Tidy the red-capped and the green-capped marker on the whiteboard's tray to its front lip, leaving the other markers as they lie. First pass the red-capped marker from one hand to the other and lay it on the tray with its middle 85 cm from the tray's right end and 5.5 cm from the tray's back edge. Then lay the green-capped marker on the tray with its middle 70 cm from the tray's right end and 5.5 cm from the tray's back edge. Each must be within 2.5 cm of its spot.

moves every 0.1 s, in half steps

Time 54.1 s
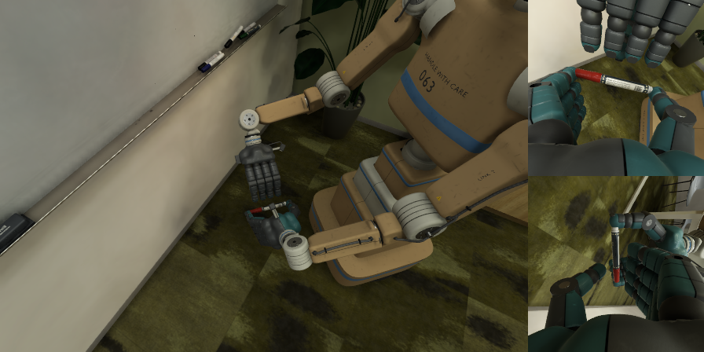C555 R501709379520564426518423438038t500467681i543530683m514530683r486530683l457530683e567653456 L511725364477562575588481543129t500577682i543423684m514423684r486423684l457423684e603654329

hold
hold
hold
hold
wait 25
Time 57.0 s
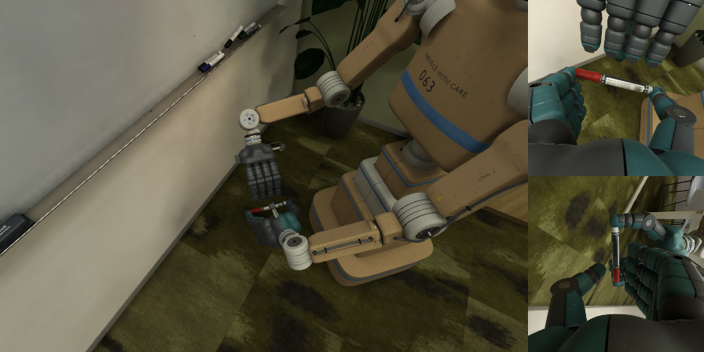C555 R501709379520564426518423438038t500467681i543530683m514530683r486530683l457530683e567653456 L511725364477562575588481543129t500577682i543423684m514423684r486423684l457423684e603654329

R505502493
R507508486500500503500i500499500m500499500r500499500l500499500
R511514478
R512518474499500506500t500502500i500498500m500498500r500498500l500498500
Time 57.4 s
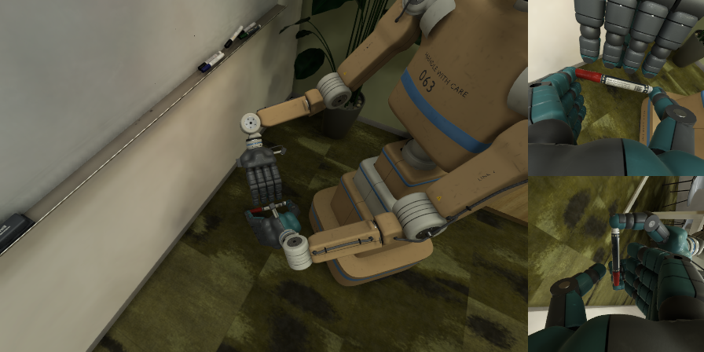C555 R502712376519564426519423439037t500467681i543530683m514530683r486530683l457530683e567653454 L511725364477562575588481543129t500577682i543423684m514423684r486423684l457423684e603654329

R511518470499500506500t500503499i500499500m500499500r500499500l500499500
R511518473499500506500t500503500i500498500m500498500r500498500l500498500
R508514478t500503499i500499500m500499500r500499500l500499500
R509510485t500508497i500497499m500497499r500497499l500497499
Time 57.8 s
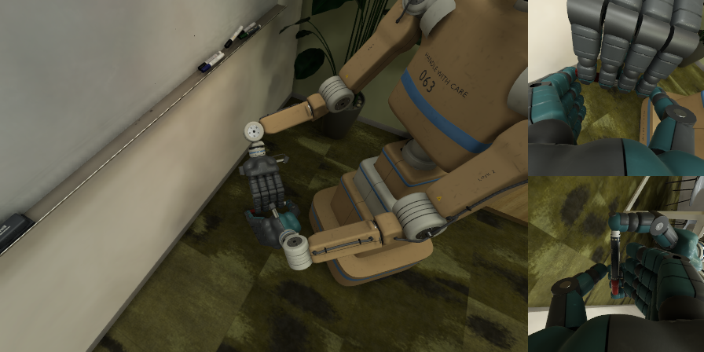C555 R504716371518564426521424439033t500469680i543528683m514528683r486528683l457528683e569654450 L511725364477562575588481543129t500577682i543423684m514423684r486423684l457423684e603654329

R505504491t500504500i500496500m500496500r500496500l500496500
R503500495t500504500i500496500m500496500r500496500l500496500
Ri500496501m500496501r500496501l500496501
Ri500499500m500499500r500499500l500499500
Rt500508498i500497499m500497499r500497499l500497499
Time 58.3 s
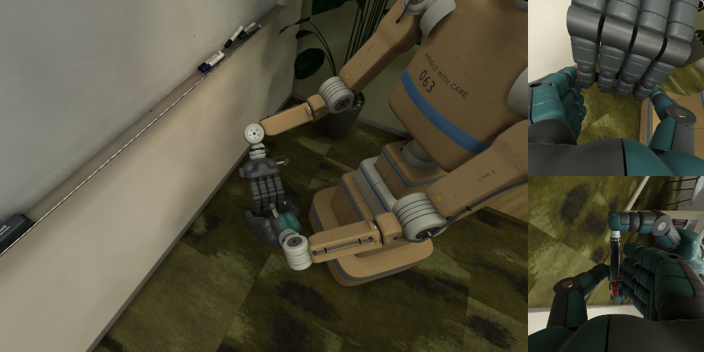C555 R504717369517565426521424439024t500474680i543523684m514523684r486523684l457523684e569654449 L511725364477562575588481543129t500577682i543423684m514423684r486423684l457423684e603654329

Rt500503501i500496500m500496500r500496500l500496500
Rt500500501i500499500m500499500r500499500l500499500
Rt500504499i500498500m500498500r500498500l500498500
Rt500512495i500496498m500496498r500496498l500496498
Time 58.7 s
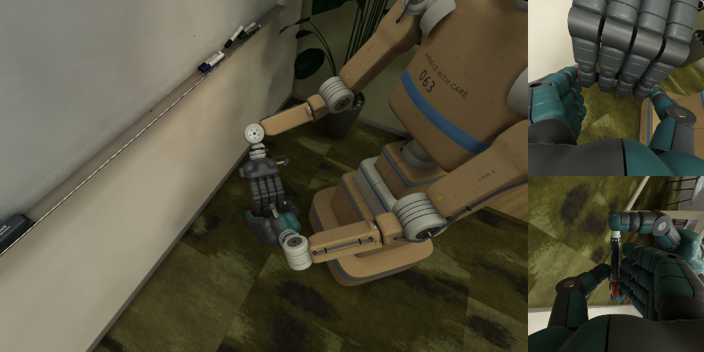C555 R504717369517565426521424439019t500477680i543521683m514521683r486521683l457521683e569654449 L511725364477562575588481543129t500577682i543423684m514423684r486423684l457423684e603654329

Rt500517494i500493498m500493498r500493498l500493498
Rt500513495
Rt500509497i500496499m500496499r500496499l500496499
Rt500509497
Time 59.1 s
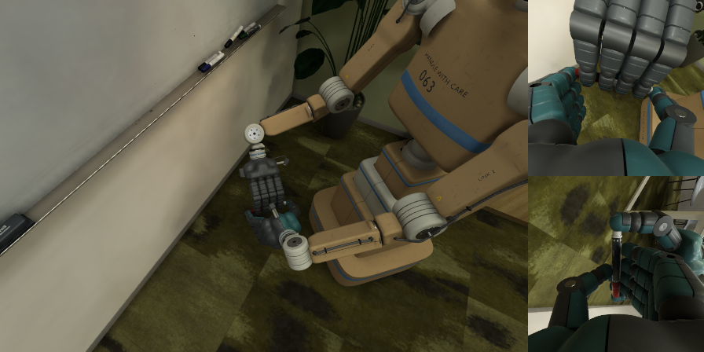C555 R504717369517565426521424439012t500481678i543518682m514518682r486518682l457518682e569654449 L511725364477562575588480543129t500577682i543423684m514423684r486423684l457423684e603654329

Rt500516493i500493498m500493498r500493498l500493498
Rt500517493
Rt500518493i500493498m500493498r500493498l500492498
Ri500493498m500493498r500493498
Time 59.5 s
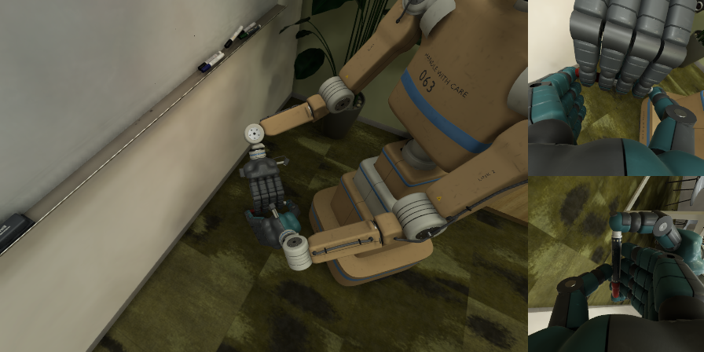C555 R504717369517565426522424439011t500481678i543518683m514518683r486518683l457518683e569654449 L511725364477562575588480543129t500577682i543423684m514423684r486423684l457423684e603654329

hold
hold
hold
hold
R506494501
hold
hold
hold
hold
hold
hold
Rt500516493l500493497
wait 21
Lt500487502i500506501m500505501r500505501l500505501
Lt500498500i500501500m500501500r500501500l500501500
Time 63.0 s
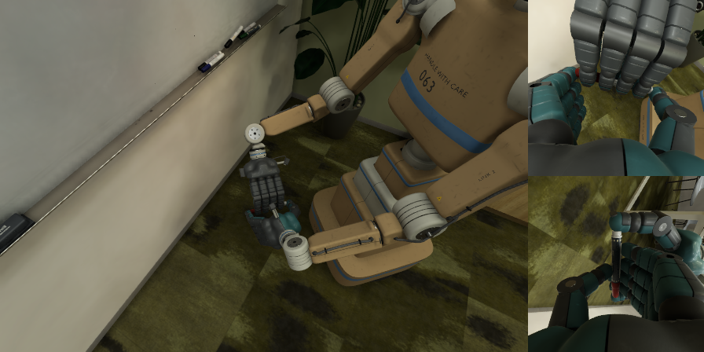C555 R504717369517565426522424439011t500481679i543518683m514518683r486518683l457518683e569654449 L511725364477562575588480543129t500577682i543423684m514423684r486423684l457423684e603654329

R503494500 Lt500501500i500499500m500499500r500499500l500499500
L503496500t500501500i500498500m500498500r500498500l500498500
R501494502 L505494496t500499501i500499500m500499500r500499500l500499500
R501492504500500500500 L507488489t500499501
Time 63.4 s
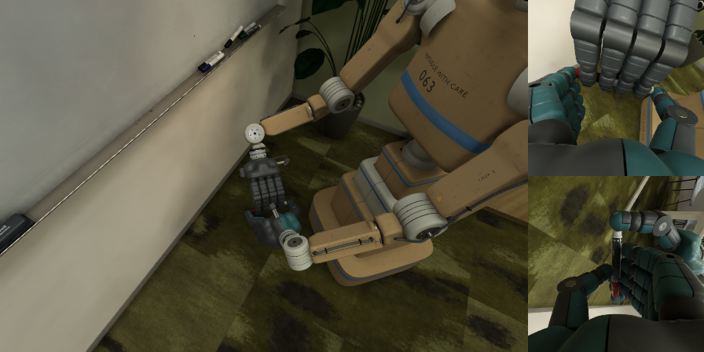C555 R504717369517564426521424439011t500481678i543518683m514518683r486518683l457518683e569654449 L511725364477562575588481543134t500580681i543421684m514421684r486421684l457421684e603655329

R499488511 L509480480t500503501i500496500m500497500r500497500l500497500
R495482519501498502500 L514468467t500512500i500489500m500491500r500491500l500491500
R487470529505496503500i500492497m500492497 L523462455t500512499i500491500
R472456539512494508500 L532462445m500494500r500494500l500494500
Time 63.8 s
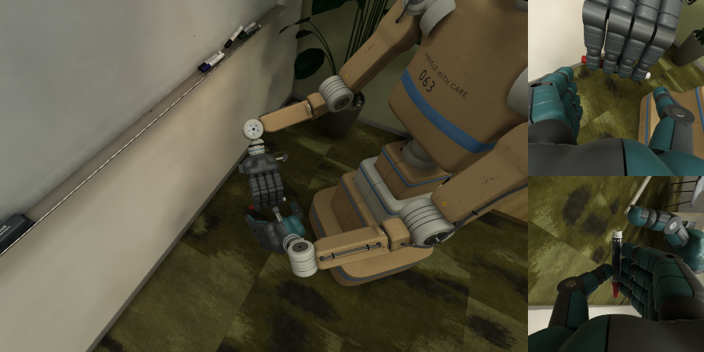C555 R503714372518565426522424439011t500481678i543518683m514518683r486518683l457518683e568654452 L513720358477562575588481544145t500586682i543415684m514415684r486415684l457415684e608656325

R457446546516490513500 L544464437
R447440549521486516500 L556466430
R441436551527484520500 L564470427
R440432550528484521500 L567470424
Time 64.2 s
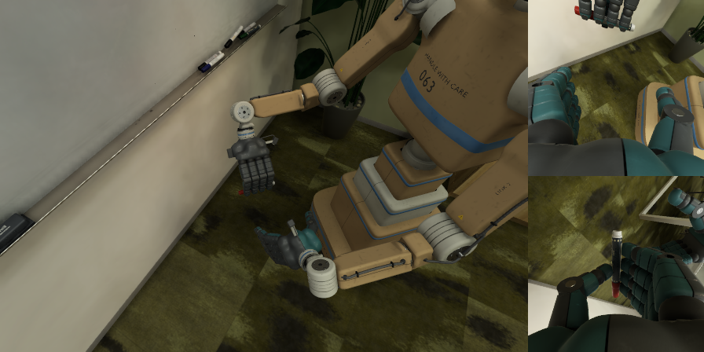C555 R494703382516576437535436431011t500481678i543518683m514518683r486518683l457518683e561648454 L523713344476563574588481544155t500592681i543411684m514411684r486411684l457411684e620659315

R441432551528484521500 L564472429
R442432553529484520500 L554476440
R442434553529484520500 L541482456
R442434553528484521500 L524488472
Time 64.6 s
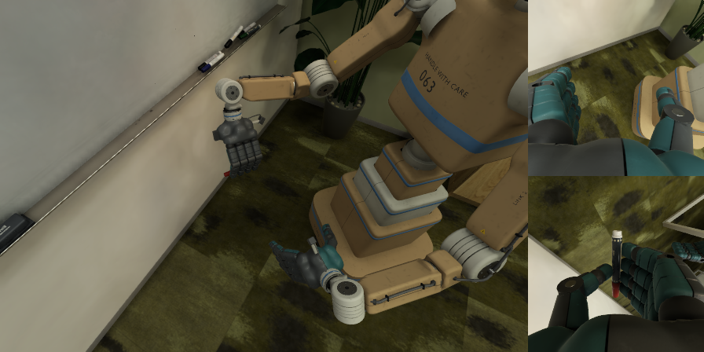C555 R479688395508591459553462425011t500481678i543518683m514518683r486518683l457518683e551639454 L536708329476562575588481544155t500592681i543411684m514411684r486411684l457411684e630658305

R445434553527484520500 L511492488
R444432551528484521500
R445432553528486521500
R448432553528486521500
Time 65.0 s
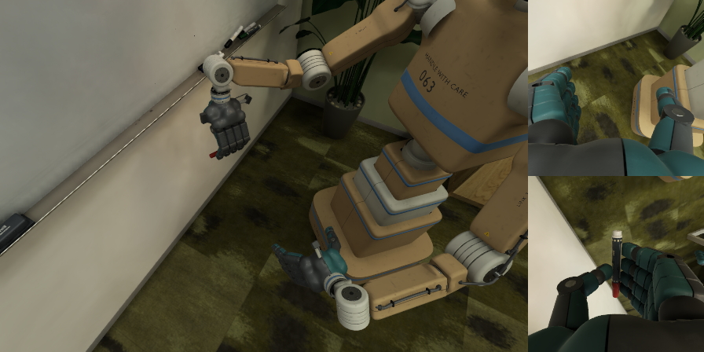C555 R466674407497598479566486426011t500481678i543518683m514518683r486518683l457518683e544631453 L537707327477562575588481543155t500592681i543411684m514411684r486411684l457411684e631658304

R447432555528484521500
R445432553528484521500
R447434555528486521500
R447434555528486521500
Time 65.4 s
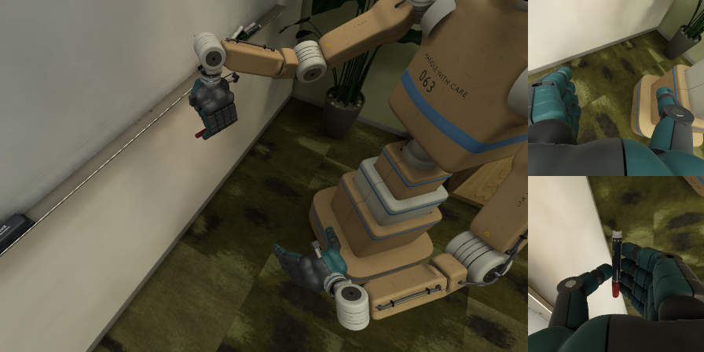C555 R454660419483598498574512433011t500481678i543518683m514518683r486518683l457518683e539623452 L537707327477562575588481543155t500592681i543411684m514411684r486411684l457411684e631658304

R445434556529486523500
R443436557529486523500
R443440557528486521500
R445446556524486519500
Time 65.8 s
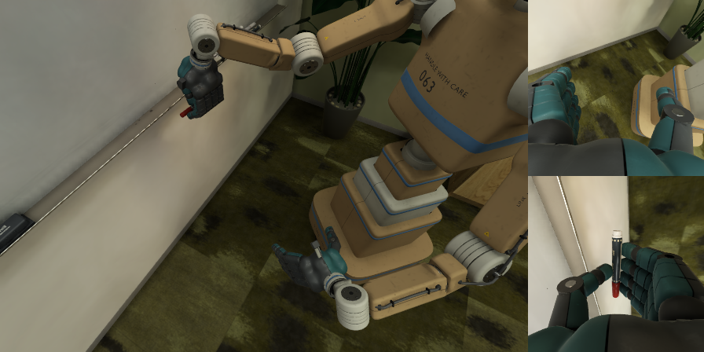C555 R443649430469594514576534444011t500481678i543518683m514518683r486518683l457518683e536616452 L537707327477562575588481543155t500592681i543411684m514411684r486411684l457411684e631658304

R453454549521488516500
R467468538516492513500
R479480522510496510500
R490490510
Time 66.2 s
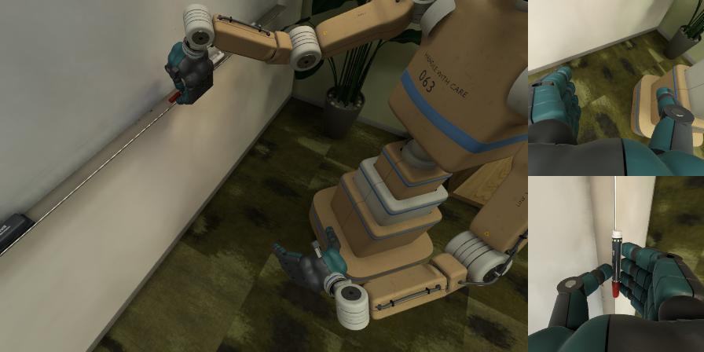C555 R433640440458587525575549456011t500481678i543518683m514518683r486518683l457518683e534613453 L537707327477562575588481543155t500592681i543411684m514411684r486411684l457411684e631658304

R500496503
hold
hold
Rt500515495i500491497r500492497
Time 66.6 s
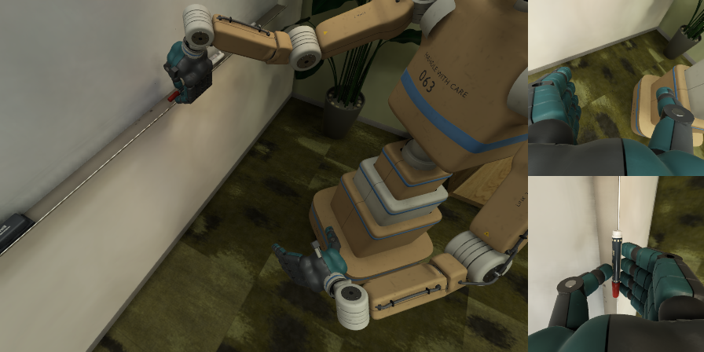C555 R432640440457587525575550457011t500481678i543518683m514518683r486518683l457518683e534613453 L537707327477562575588481543155t500592681i543411684m514411684r486411684l457411684e631658304

hold
R503498500
hold
R504498502
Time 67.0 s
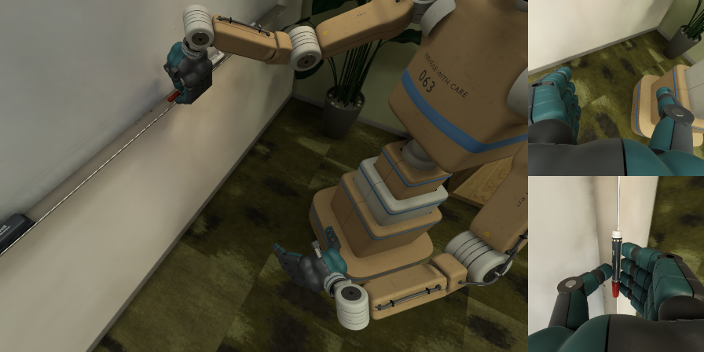C555 R432640440457587525575550457011t500481679i543518683m514518683r486518683l457518683e534613453 L537707327477562575588481543155t500592681i543411684m514411684r486411684l457411684e631658304

hold
hold
R498502504499500498500t500514495i500492497r500493497l500493498
R492508506496500495500
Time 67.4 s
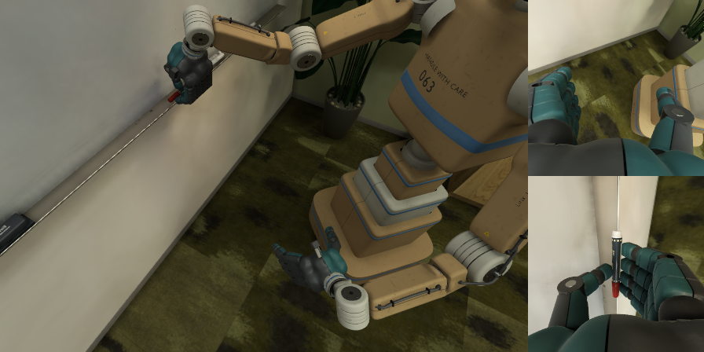C555 R432641440457587525575549456011t500481679i543518683m514518683r486518683l457518683e534612453 L537707327477562575588481543155t500592681i543411684m514411684r486411684l457411684e631658304

R488514507495500494500
R488518510494500492500
R490518510
R495514509499500498500
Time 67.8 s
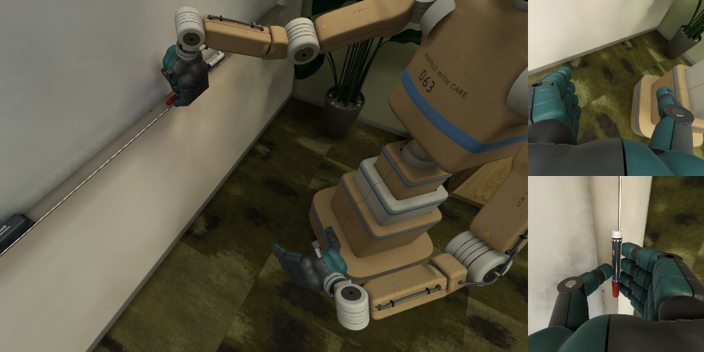C555 R429645441462590522578544455011t500481679i543518683m514518683r486518683l457518683e532606452 L537707327477562575588481543155t500592681i543411684m514411684r486411684l457411684e631658304

R498512504
R498510504
R501510504
R501506504
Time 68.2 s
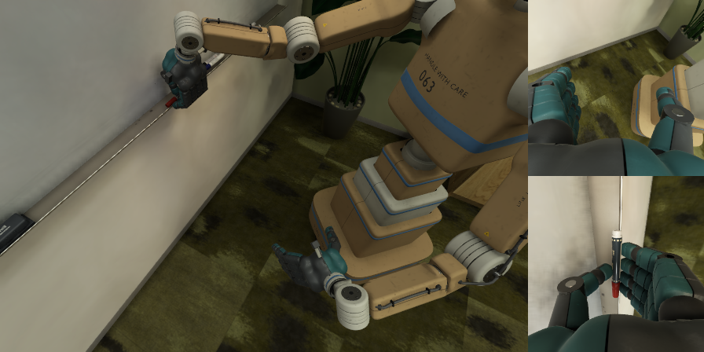C555 R427648442462590522578544455011t500481679i543518683m514518683r486518683l457518683e531606452 L537707327477562575588481543155t500592681i543411684m514411684r486411684l457411684e631658304

hold
hold
R503506503t500511496i500493497m500493497r500494498l500495498
R505510503t500506498i500495498m500496498r500496499l500497499
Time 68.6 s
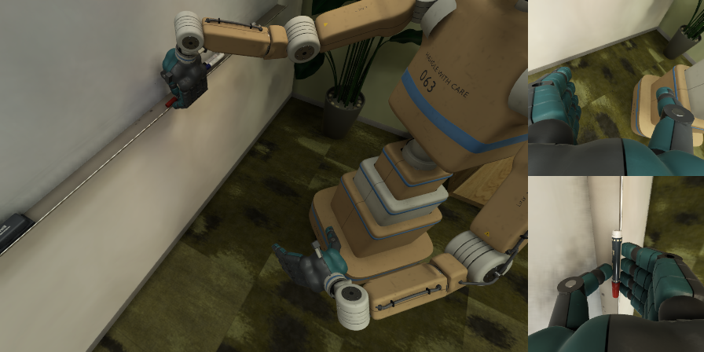C555 R427648442462590521578544455011t500481679i543518683m514518683r486518683l457518683e531605452 L537707327477562575588481543155t500592681i543411684m514411684r486411684l457411684e631658304

R505512503t500502500i500498500m500499500r500499500l500499500
R505516503t500499500i500501500m500501500r500501500l500501500
R504522505i500502500m500502500r500502500l500502500
R504522505t500502499i500501500m500501500r500501500l500501500
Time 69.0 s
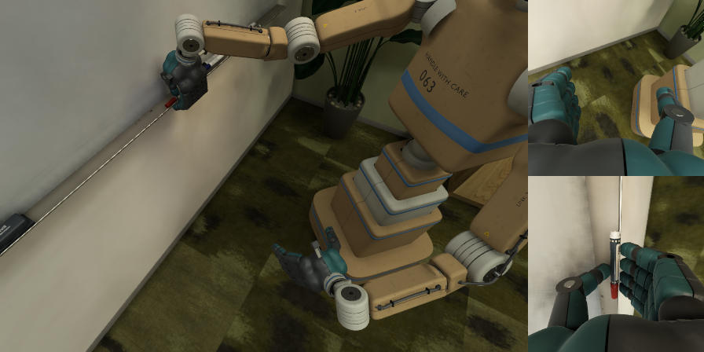C555 R427650442462590522578544455016t500477680i543518683m514518683r486518683l457518683e532606452 L537707327477562575588480543155t500592681i543411684m514411684r486411684l457411684e631658304

R507512502501500502500t500502499i500501500m500501500r500501500l500501500
R508508501503500503500t500500499i500503500m500503500r500503500l500503500
R507510502504500505500t500497499i500506500m500506500r500506500l500506500
R504510505504500505500t500498500i500504501m500504501r500504501l500504501
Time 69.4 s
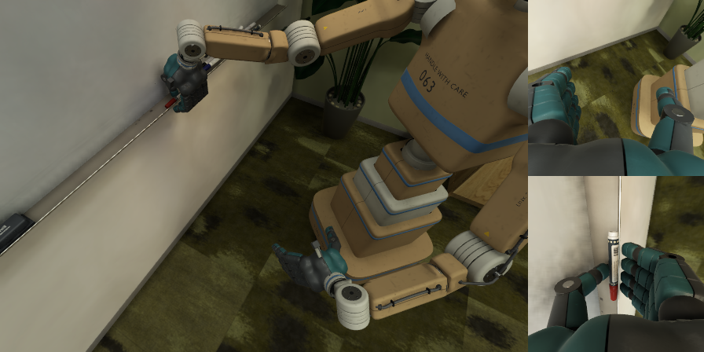C555 R426652443459588523576547456021t500475679i543521683m514521683r486521683l457521683e533609452 L537707327477562575588481543155t500592681i543411684m514411684r486411684l457411684e631658304

R502508506504500505500t500495501i500505501m500505501r500505501l500505501
R502506506504500505500t500493501i500504501m500504501r500504501l500504501
R501502504504502507500t500493501
R503496503505502509500t500493501i500503500m500503500r500503500l500503500
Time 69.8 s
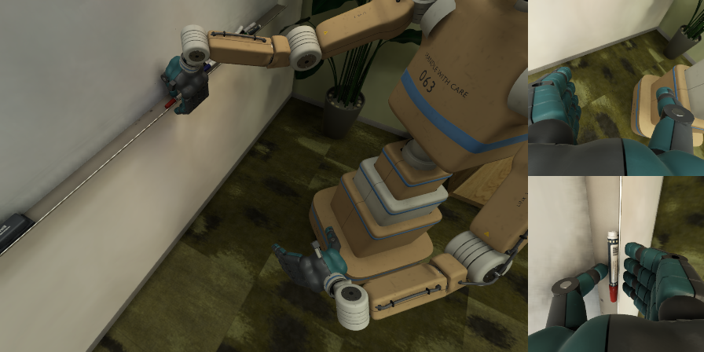C555 R426653443455585526574552457031t500470680i543526684m514526684r486526684l457526684e534613452 L537707327477562575588480543155t500592681i543411684m514411684r486411684l457411684e631658304

R506480501505500506500t500494501
R509466498t500497501i500502500m500502500r500502500l500502500
R515462496503500503500t500501500
R519464492502500506500t500500499i500503500m500503500r500503500l500503500
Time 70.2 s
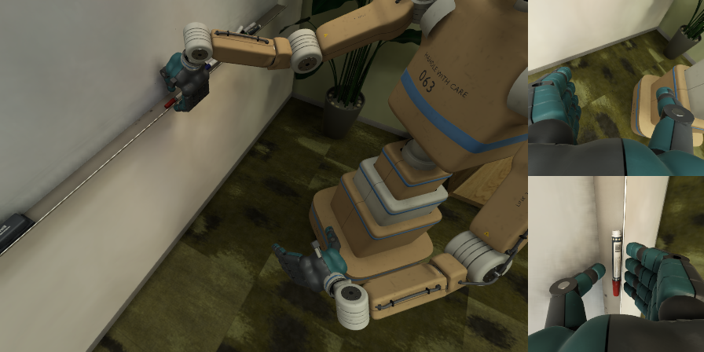C555 R427648443452583528572556458037t500466681i543528684m514528684r486528684l457528684e535615452 L537707327477562575588481543155t500592681i543411684m514411684r486411684l457411684e631658304

R530474483509500514500t500500499
R541478477515500524500t500499500
R543488477516500526500
R534490482513500523500
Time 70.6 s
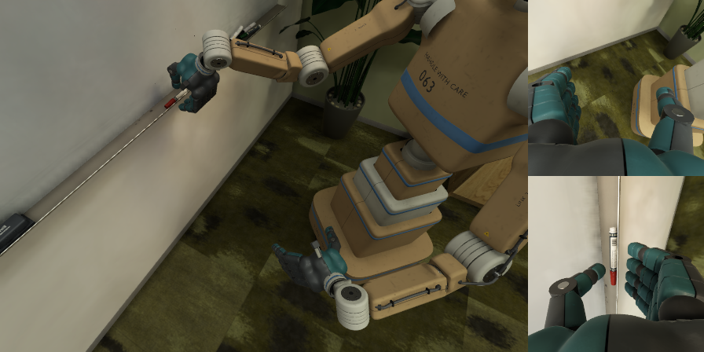C555 R434643439440573534563569463039t500466680i543531684m514531684r486531684l457531684e543629450 L537707327477562575588481543155t500592681i543411684m514411684r486411684l457411684e631658304

R520494489
R507498496503500503500
hold
R503498503
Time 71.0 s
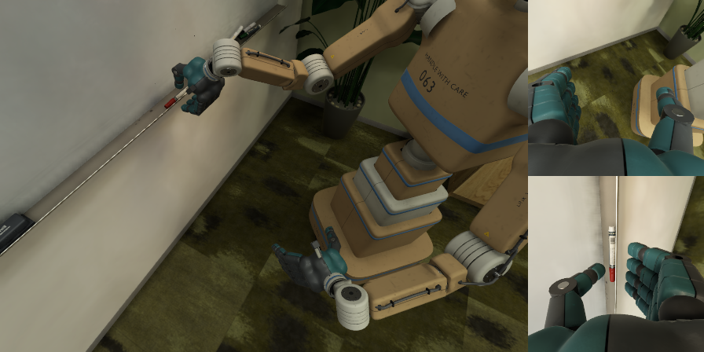C555 R436643437437568536559573466040t500466680i543531684m514531684r486531684l457531684e546633449 L537707327477562575588481543155t500592681i543411684m514411684r486411684l457411684e631658304

hold
hold
hold
R501492502 L501492502
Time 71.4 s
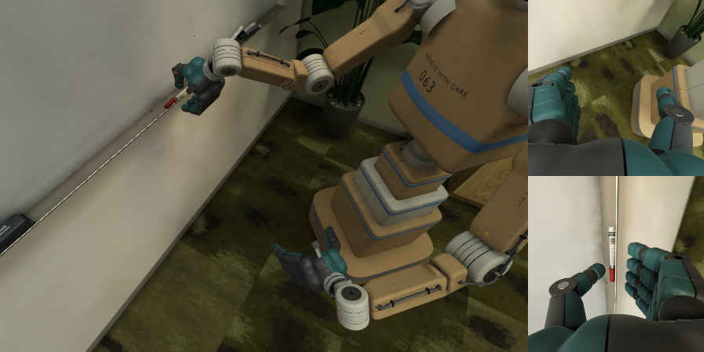C555 R436642437437568536559573466040t500466680i543531684m514531684r486531684l457531684e546633449 L537707327477562575588481543155t500592681i543411684m514411684r486411684l457411684e631658304

R501482502e496478495 L501482502e488482502
R503470503e499464496 L501472502e487468503
R503460503e501454494 L501460502e487458503
R504456502500500500500e498450494 L503454500e488456502
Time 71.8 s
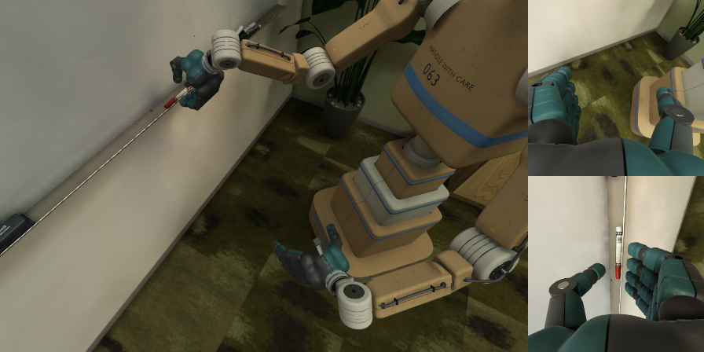C555 R436637437437568536559573466040t500466680i543531684m514531684r486531684l457531684e546627449 L537702327477562575588481543155t500592681i543411684m514411684r486411684l457411684e631653304

R503446500e495444494 L503446500e489454499
R501446502e495444494 L501448502e490454500
R501454502e496448495 L501454502e488454502
R503458503e499450496 L501458502e487454503
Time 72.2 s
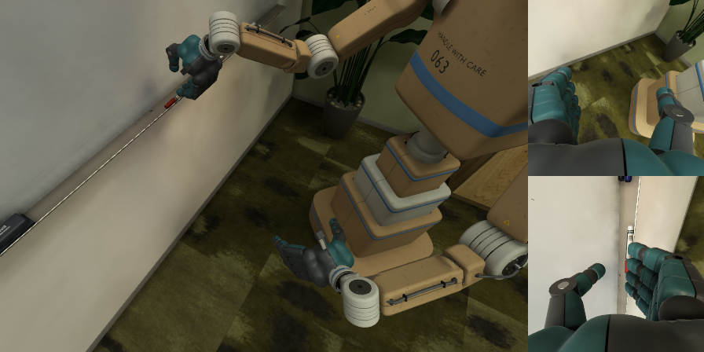C555 R436625437437568536559573466040t500466680i543531684m514531684r486531684l457531684e546617448 L537691327477562575588481543155t500592681i543411684m514411684r486411684l457411684e631643304

R504458502e499450496 L501456502e487454503
R504456502e498448494 L501454502e488454502
R501454502e496448495 L501452502e488454502
R501456502e496448495 L503456500e488454502
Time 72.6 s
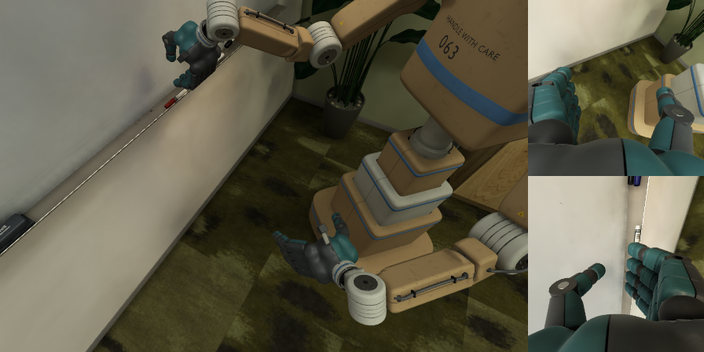C555 R436616437437568536559573466040t500466680i543531684m514531684r486531684l457531684e547607448 L537681327477562575588481543155t500592681i543411684m514411684r486411684l457411684e631634304

R501456502e496448495 L501456502e488454502
R504458502e498450494 L503458503e487456503
R504456502e496450495 L503456503e488456502
R504456502e496450495 L503454500e487454500
